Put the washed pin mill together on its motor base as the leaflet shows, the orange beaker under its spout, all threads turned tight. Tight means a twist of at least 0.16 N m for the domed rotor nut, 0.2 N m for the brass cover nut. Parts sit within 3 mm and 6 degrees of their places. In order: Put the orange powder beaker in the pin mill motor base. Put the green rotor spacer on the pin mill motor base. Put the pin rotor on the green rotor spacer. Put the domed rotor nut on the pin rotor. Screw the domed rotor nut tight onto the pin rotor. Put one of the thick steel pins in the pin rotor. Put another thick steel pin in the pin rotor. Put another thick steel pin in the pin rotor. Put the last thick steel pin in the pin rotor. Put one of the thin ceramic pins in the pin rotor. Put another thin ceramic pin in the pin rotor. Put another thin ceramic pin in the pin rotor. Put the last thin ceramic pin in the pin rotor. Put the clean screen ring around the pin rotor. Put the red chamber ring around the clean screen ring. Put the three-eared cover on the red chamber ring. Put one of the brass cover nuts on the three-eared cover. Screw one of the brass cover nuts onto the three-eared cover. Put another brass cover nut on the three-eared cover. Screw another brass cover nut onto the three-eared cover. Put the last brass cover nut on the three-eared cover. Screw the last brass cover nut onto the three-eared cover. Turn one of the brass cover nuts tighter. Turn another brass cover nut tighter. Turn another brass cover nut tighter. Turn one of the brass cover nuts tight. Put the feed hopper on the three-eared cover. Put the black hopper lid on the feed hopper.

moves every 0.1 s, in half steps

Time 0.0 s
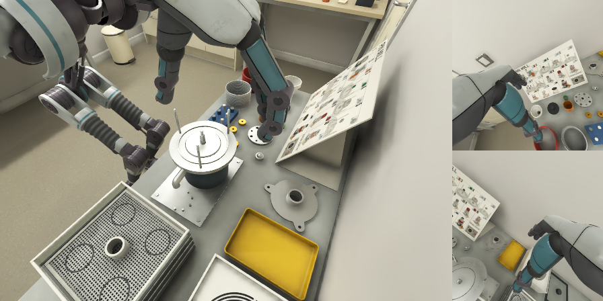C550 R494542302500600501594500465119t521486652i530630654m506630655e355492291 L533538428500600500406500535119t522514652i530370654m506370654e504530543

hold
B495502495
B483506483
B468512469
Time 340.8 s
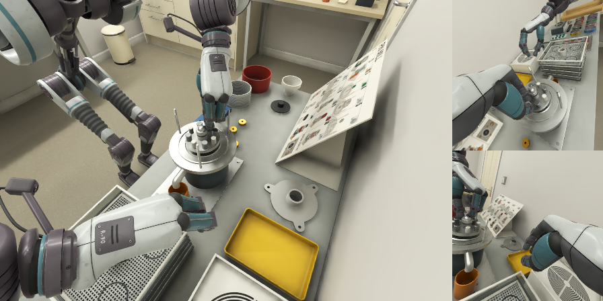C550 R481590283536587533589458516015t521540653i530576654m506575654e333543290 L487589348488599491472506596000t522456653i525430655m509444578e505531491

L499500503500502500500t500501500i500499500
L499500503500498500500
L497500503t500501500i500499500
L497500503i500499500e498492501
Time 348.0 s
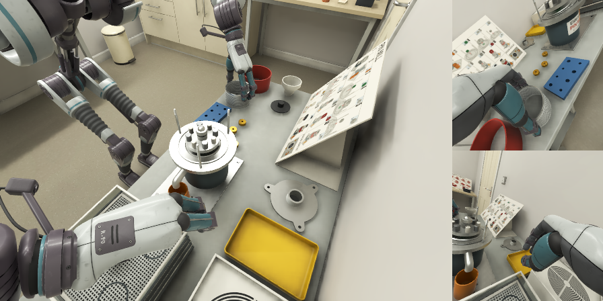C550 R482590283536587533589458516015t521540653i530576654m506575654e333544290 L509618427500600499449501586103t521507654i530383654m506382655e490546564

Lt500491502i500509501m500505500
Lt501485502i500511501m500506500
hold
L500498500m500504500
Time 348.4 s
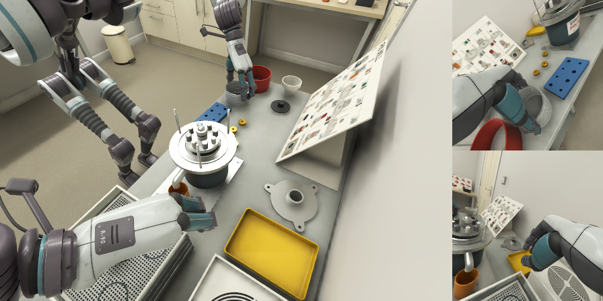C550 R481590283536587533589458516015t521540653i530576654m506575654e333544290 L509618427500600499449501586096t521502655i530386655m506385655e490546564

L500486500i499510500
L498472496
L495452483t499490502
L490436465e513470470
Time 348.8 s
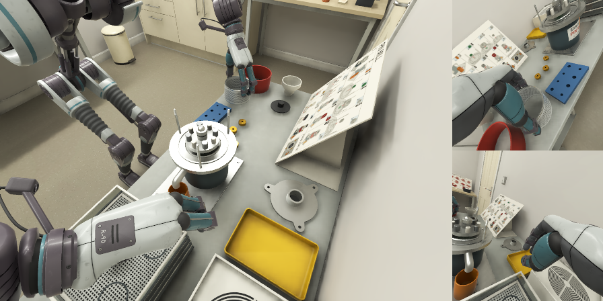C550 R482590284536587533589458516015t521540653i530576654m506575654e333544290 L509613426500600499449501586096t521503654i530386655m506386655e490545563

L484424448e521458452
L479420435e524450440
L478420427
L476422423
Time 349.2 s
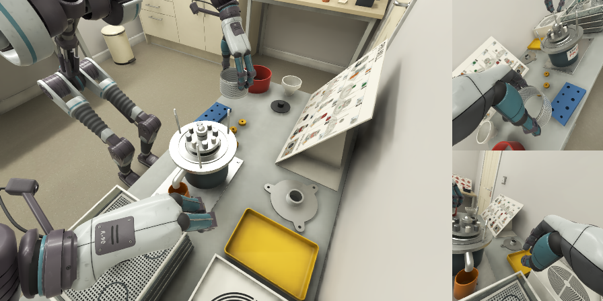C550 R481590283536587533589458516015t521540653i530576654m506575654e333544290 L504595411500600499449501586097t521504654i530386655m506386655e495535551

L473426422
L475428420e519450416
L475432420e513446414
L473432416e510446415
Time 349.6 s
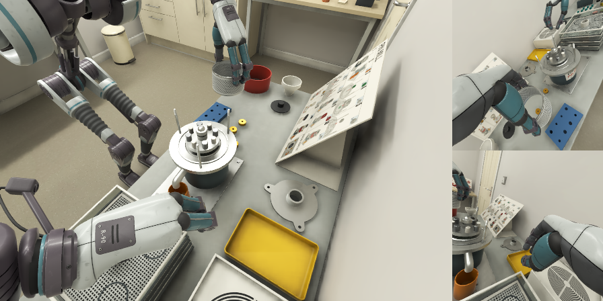C550 R482590283536588533589458516015t521540653i530576654m506575654e333544290 L499581396500600500449500586097t521504654i530386655m506386655e499525534

L473436416
L471438412
L471446410e501462406
L472450408499500498500e496460404
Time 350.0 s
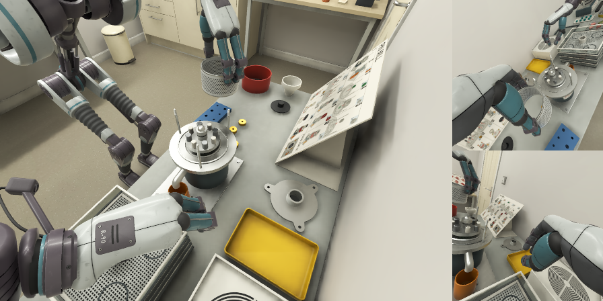C550 R482590283536588533589458516015t521540653i530576654m506575654e333544290 L493568375500600500449500586097t521504654i530386655m506386655e500516515

L472456403e493464401
L470466400e490470400
L470482398e489480396
L472498399e487490399
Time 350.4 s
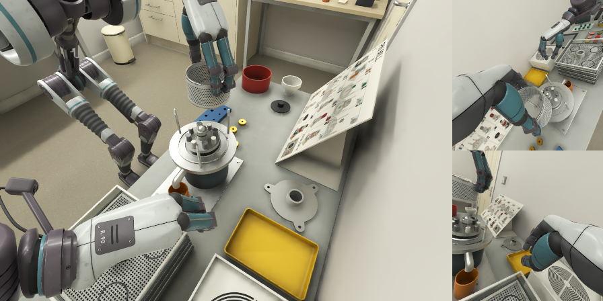C550 R481590283536588533589458516015t521540653i530576654m506575654e333544290 L487561357500600500449500586097t521504654i530386655m506386655e498509493

L476520408e490502409
L481540424e493514423
L486550452e498520449
L492552477e502520475
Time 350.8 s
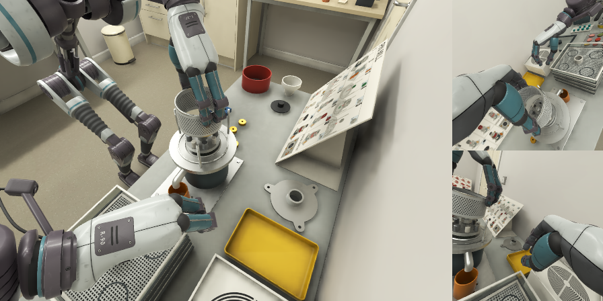C550 R481590283536587533589458516015t521540653i530576654m506575654e333544290 L483568340500600500449500586097t521504654i530386655m506386655e496511476

L499540494
L500526500
L501514502
hold
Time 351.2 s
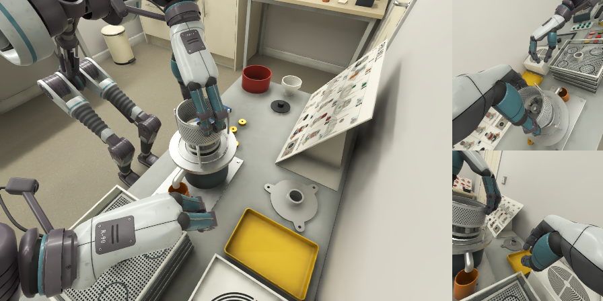C550 R482590283536587533589458516015t521540653i530576654m506575654e333544290 L483574340501600499449501586097t521504654i530386655m506386655e497514475

L500500500
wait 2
L502500499
L501502497
L499504498
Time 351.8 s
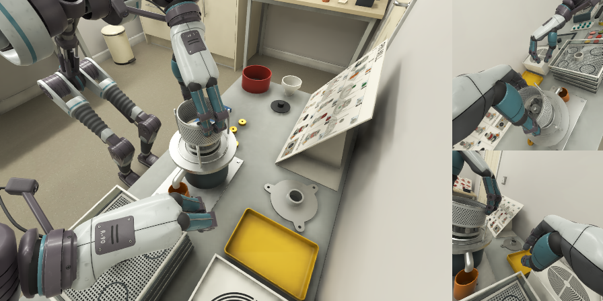C550 R481590283536587533589458516015t521540653i530576654m506575654e333544290 L483575339501600499449501586097t521504654i530386655m506386655e497514475

L500506500
L500506500
L500506500
L500506500
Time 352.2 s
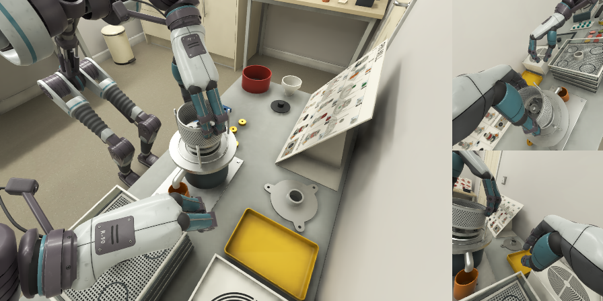C550 R482590283536587533589458516015t521540653i530576654m506575654e333544290 L483576339501600499449501586097t521504654i530386655m506386655e497515475

L500506500
L500506500
L500506500
L500508500
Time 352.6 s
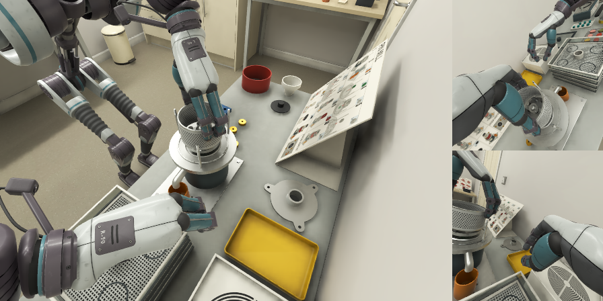C550 R481590283536587533589458516015t521540653i530576654m506575654e333544290 L483578339501600499449501586097t521504654i530386655m506386655e498516474

L500510500
L500512500
L500512500
L500510500
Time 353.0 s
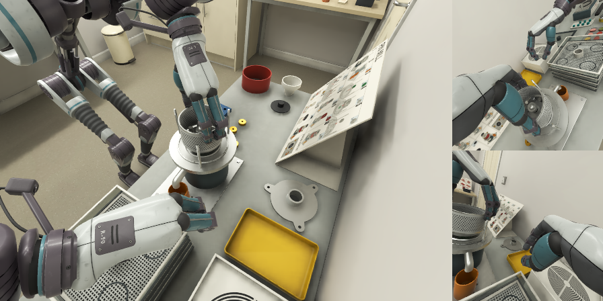C550 R482590283536587533589458516015t521540653i530576654m506575654e333544290 L483580339501600499449501586097t521504654i530386655m506386655e498517474

L500510500
L500510500e500500500
L500512500
L500510500
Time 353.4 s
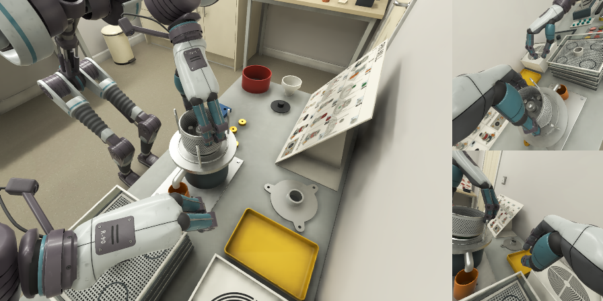C550 R482590283536587533589458516015t521540653i530576654m506575654e333544290 L483582339501600499449501586097t521504654i530386655m506386655e498518474

L500512500
L500512500
L500512500t501489501i500509501
L500510500
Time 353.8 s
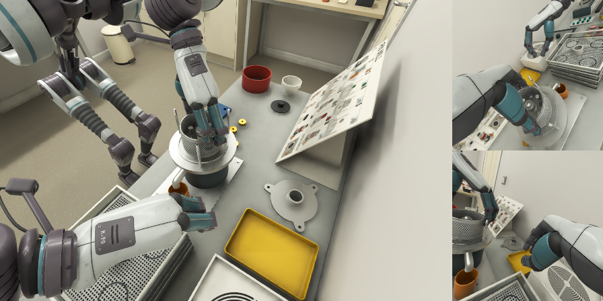C550 R482590283536587533589458516015t521540653i530576654m506575654e333544290 L483585339501600499449501586096t521503654i530386655m506386655e499519474

L500510500
L498508501
hold
hold
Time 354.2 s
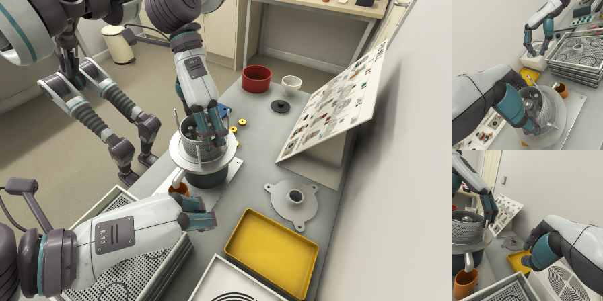C550 R481590283536587533589458516015t521540653i530576654m506575654e333544290 L483586339501600499449501586096t521503654i530387655m506386655e499520474

hold
L502504499501502502500t500492502i500507501m500502500
L502504499501504502500t500497500i500502500m500501500
L502502499500502500500t500499500i500499500m500499500
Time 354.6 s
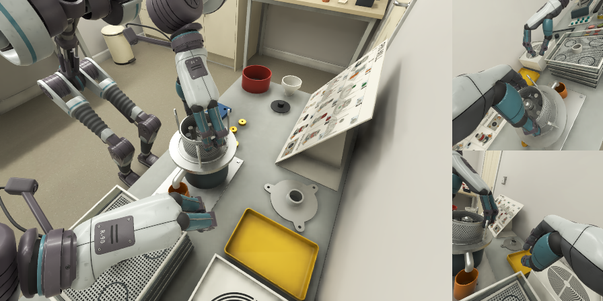C550 R481590283536587533589458516015t521540653i530576654m506575654e333544290 L483587339500600499450501587097t521504654i530386655m506386655e499521474

L500502500500498500500t501500500
Lt500501500i500499500m500499500
L500500500500502500500i500499500m500498500
L500500500500504500500t500502500i500497500m500497500
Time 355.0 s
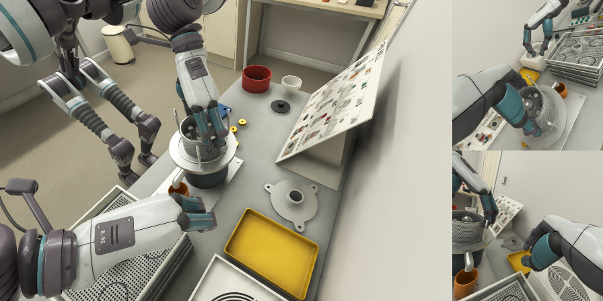C550 R481590283536587533589458516015t521540653i530576654m506575654e333544290 L483587339501600499451501587101t521506654i530384655m506384655e499521474

Lt500507499i500491500m500492500
Lt500507499i500491500m500490500
hold
L500498500t501501500i500498500e497492499
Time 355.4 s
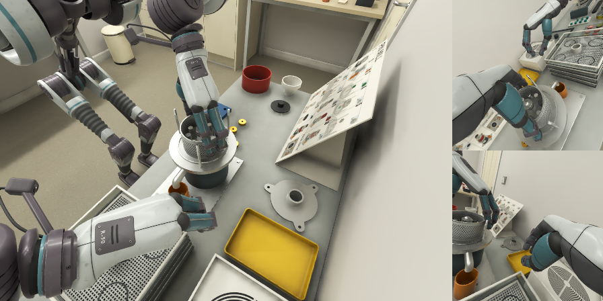C550 R481590283536587533589458516015t521540653i530576654m506575654e333544290 L483587339500600499451501587118t521512652i530374655m505374655e499521474

L500486500e496486500
L500472500i500499500m500499500e494482502
L502454506t500503499i500496499m500495500
L507442517t500509496i500493496m500492497
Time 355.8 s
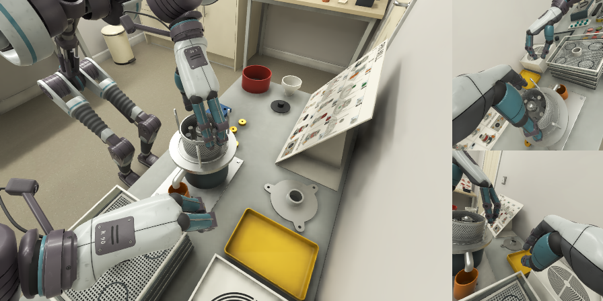C550 R481590283536587533589458516015t521540653i530576654m506575654e333544290 L483582339501600499451501587119t522512652i530373654m505372655e498518475

L519440544t500510494i500488494m500490495
L529450574499500503500t500510494i500489494m500490494e508484581
L539468597497500503500t499505496e511494604
L542484604495500504500t502503498e514512614
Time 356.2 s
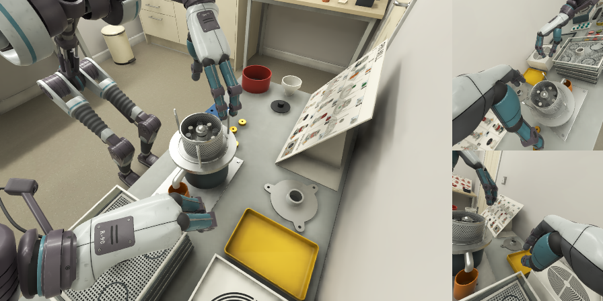C550 R481590283536587533589458516015t521540653i530576654m506575654e333544290 L489571356500600497451502587119t522524646i530360648m505360648e500514491

L542500604496498506500t500501500e511522619
L544508603496498506500t501501500e506528617
L541514602496500506500t501500500e501534615
L541518602496500506500t499500500e495534611
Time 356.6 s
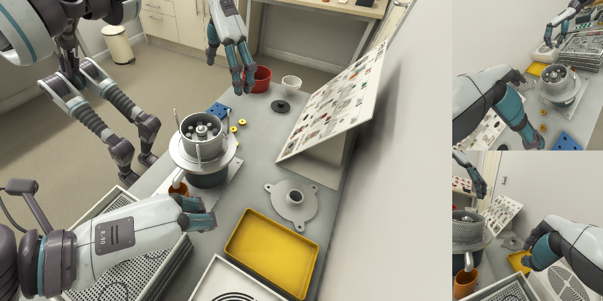C550 R481590283536587533589458516015t521540653i530576654m506575654e333544290 L498573377496600493451504587119t523524646i530360647m505359648e501520516

L541524602498500505500e490538611
L541526602498500505500e485542608
L540532600496498506500e479544609
L541534598496498506500e473540605
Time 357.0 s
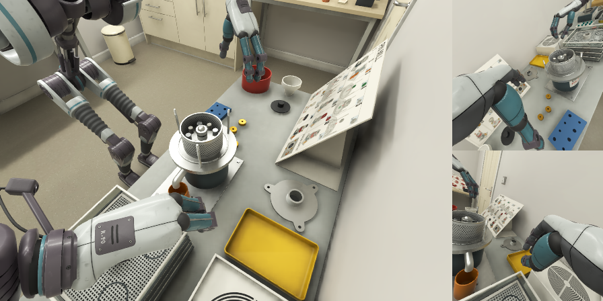C550 R482590283536587533589458516015t521540653i530576654m506575654e333544290 L506579398492599490450505586119t522525646i530360647m505359648e498529539

L540536598496500506500
L540538598496500506500
L539540597498498505500
L539542597498498505500e457536583
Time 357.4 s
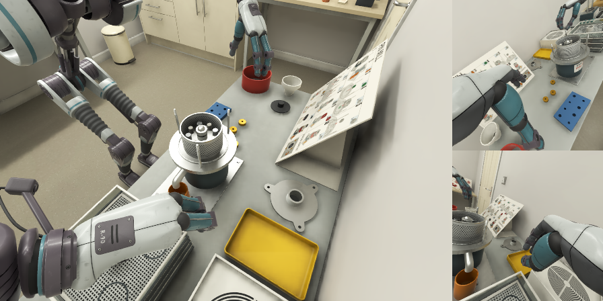C550 R482590283536587533589458516015t521540653i530576654m506575654e333544290 L514587419489599487449506586119t522525646i530360647m505359648e491539560

L538542595495500504500e453536583
L538544595495500504500e450538578
L539544597496498506500e448536572
L538544595498498505500e451530564
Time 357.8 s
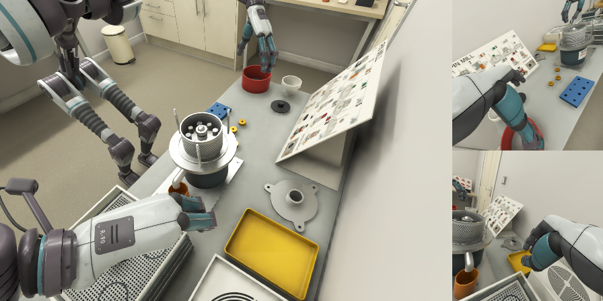C550 R481590283536587533589458516015t521540653i530576654m506575654e333544290 L522596439486597483448507585119t522525646i530360647m505359648e480547577

L536538585497500503500e455524554
L529532574499500503500
L523522560
L517514545
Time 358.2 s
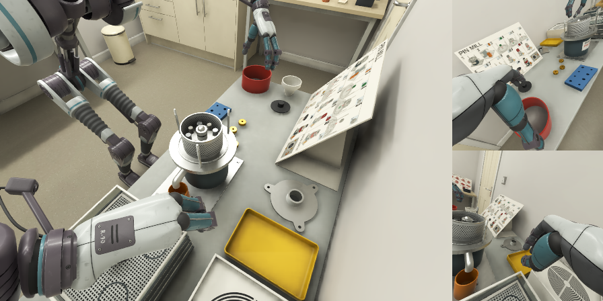C550 R481590283536587533589458516015t521540653i530576654m506575654e333544290 L528602454484597482448508585119t522525646i530360647m505359648e472551586

L510506524
hold
hold
hold
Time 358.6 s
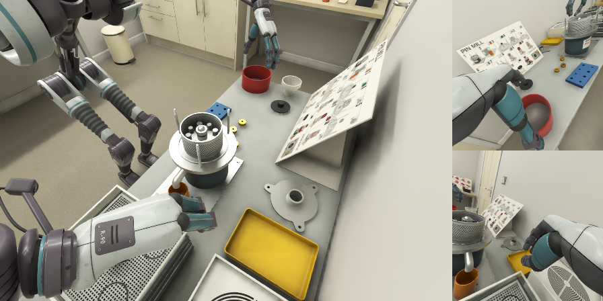C550 R481590283536587533589458516015t521540653i530576654m506575654e333544290 L529602456484597482448507585119t522525646i530360647m505359648e471552588

L500518500500498500500
L500534500
L500548500500498500500
L502548499500498500500
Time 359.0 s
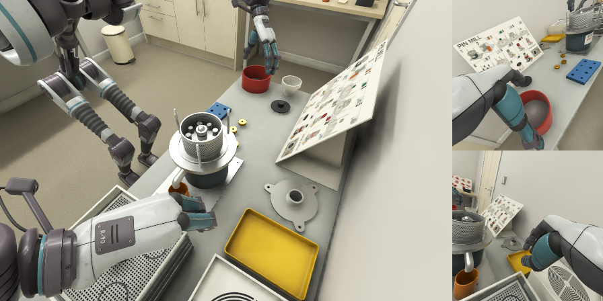C550 R482590283536587533589458516015t521540653i530576654m506575654e333544290 L529610456484597482447507585119t522525646i530360647m505359648e471553588

L500544500500498500500
L500534500
L500526500
L500518500t500498501i499503501m500501501
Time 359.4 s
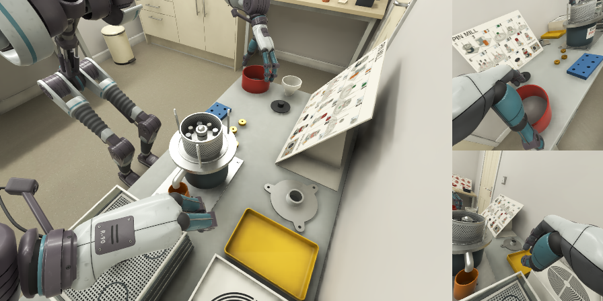C550 R481590283536587533589458516015t521540653i530576654m506575654e333544290 L529616456485597482447507584119t522525646i530360647m505359648e471555588

L500510500500502500500t500494503i499506503m500505503
L500504500500504500500t500491505i500509505m500508505
Lt500490505i500510505m500510505
Lt500490504i500511504m500511503
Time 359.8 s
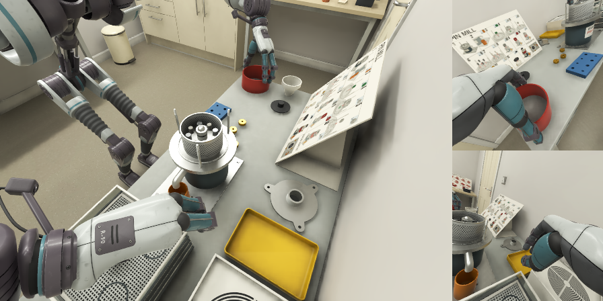C550 R481590283536587533589458516015t521540653i530576654m506575654e333544290 L529617455484597482448507585119t521515651i530369653m505369653e471555587

Lt500490503i500499500m500511502
Lt500495501i500497499m500499500
Lt500493502i500504502m501500501
Lt500484504i500512504m501505501
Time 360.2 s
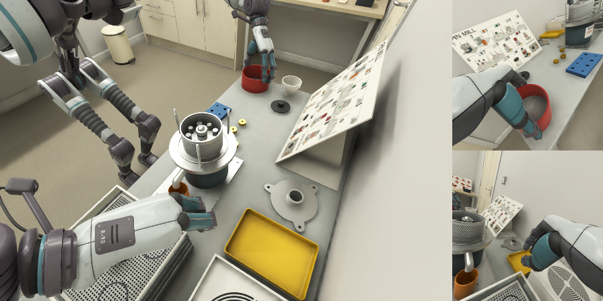C550 R481590283536587533589458516015t521540653i530576654m506575654e333544290 L529617456484597482448507585119t521510653i530370653m506370654e471555587

Lt500477504i499517504m500511501
Lt500477504
Lt500473505i499519505m500514501
hold
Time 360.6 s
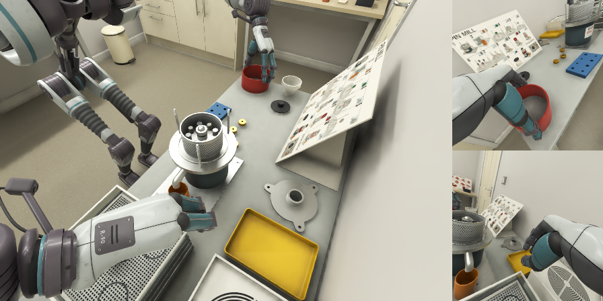C550 R481590283536587533589458516015t521540653i530576654m506575654e333544290 L529617456484597482448507585119t521510653i530371654m505372654e471555587

L500500500m501513501
L498494496
L495482489e505490496
L486468467e516484482
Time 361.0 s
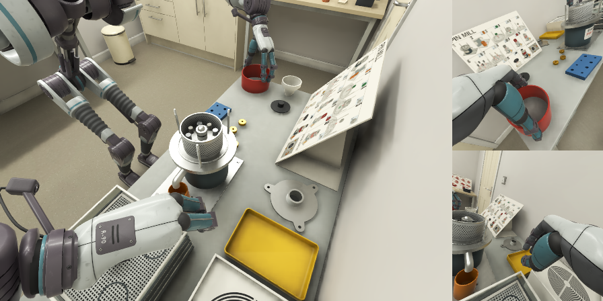C550 R482590283536587533589458516015t521540653i530576654m506575654e333544290 L529616455484597482448507585118t521511653i530372654m505372654e472554587

L476458443
L467454423t500480502i500508501m501511500
L466444415i500503500m501514500
L465438413t499485501m501516501e545468446
